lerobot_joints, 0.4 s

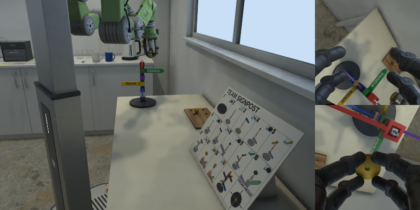R joints -39 -4 81 36 49 -136 10, 462 105 317, 11 5 -99, 18 98 7, 5, tips 19 -9 145, 18 12 146, -18 13 145, -18 -13 146. L joints 33 10 80 26 90 -137 144, 582 350 409, 37 -46 -81, 24 -79 56, 55, tips 18 36 146, 18 -36 146, -18 -36 147, -18 36 146. Torso joints 820. Base. Camera -398 -1081 538, 57 75 -34, 79 -61 0
{"right_j1.pos": -39.4, "right_j2.pos": -3.6, "right_j3.pos": 81.4, "right_j4.pos": 35.9, "right_j5.pos": 49.1, "right_j6.pos": -136.0, "right_j7.pos": 10.2, "right_grip.pos": 4, "right_thumb_x.pos": 19.0, "right_thumb_y.pos": -8.9, "right_thumb_z.pos": 145.2, "right_index_x.pos": 18.4, "right_index_y.pos": 12.2, "right_index_z.pos": 146.3, "right_middle_x.pos": -18.4, "right_middle_y.pos": 12.9, "right_middle_z.pos": 145.4, "right_ring_x.pos": -18.4, "right_ring_y.pos": -12.8, "right_ring_z.pos": 146.4, "left_j1.pos": 33.3, "left_j2.pos": 9.5, "left_j3.pos": 80.1, "left_j4.pos": 25.9, "left_j5.pos": 89.9, "left_j6.pos": -137.1, "left_j7.pos": 143.9, "left_grip.pos": 44, "left_thumb_x.pos": 18.5, "left_thumb_y.pos": 35.5, "left_thumb_z.pos": 146.2, "left_index_x.pos": 18.4, "left_index_y.pos": -35.9, "left_index_z.pos": 146.4, "left_middle_x.pos": -18.4, "left_middle_y.pos": -35.7, "left_middle_z.pos": 146.6, "left_ring_x.pos": -18.4, "left_ring_y.pos": 35.5, "left_ring_z.pos": 146.5, "t1.pos": 819.8, "forward.pos": 0.0, "left.pos": 0.0, "turn_left.pos": 0.0}

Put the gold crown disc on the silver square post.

{"right_j1.pos": -45.2, "right_j2.pos": 8.4, "right_j3.pos": 76.8, "right_j4.pos": 23.9, "right_j5.pos": 52.9, "right_j6.pos": -138.9, "right_j7.pos": 13.2, "right_grip.pos": 0, "right_thumb_x.pos": 18.0, "right_thumb_y.pos": -0.9, "right_thumb_z.pos": 141.3, "right_index_x.pos": 18.4, "right_index_y.pos": -2.3, "right_index_z.pos": 139.3, "right_middle_x.pos": -18.4, "right_middle_y.pos": 1.5, "right_middle_z.pos": 140.4, "right_ring_x.pos": -18.4, "right_ring_y.pos": 2.6, "right_ring_z.pos": 139.4, "left_j1.pos": 33.2, "left_j2.pos": 9.4, "left_j3.pos": 80.3, "left_j4.pos": 25.9, "left_j5.pos": 89.8, "left_j6.pos": -137.1, "left_j7.pos": 144.0, "left_grip.pos": 44, "left_thumb_x.pos": 18.4, "left_thumb_y.pos": 35.5, "left_thumb_z.pos": 146.2, "left_index_x.pos": 18.4, "left_index_y.pos": -35.6, "left_index_z.pos": 146.4, "left_middle_x.pos": -18.4, "left_middle_y.pos": -35.6, "left_middle_z.pos": 146.6, "left_ring_x.pos": -18.4, "left_ring_y.pos": 35.3, "left_ring_z.pos": 146.5, "t1.pos": 819.8, "forward.pos": -0.1, "left.pos": -0.2, "turn_left.pos": 0.0}
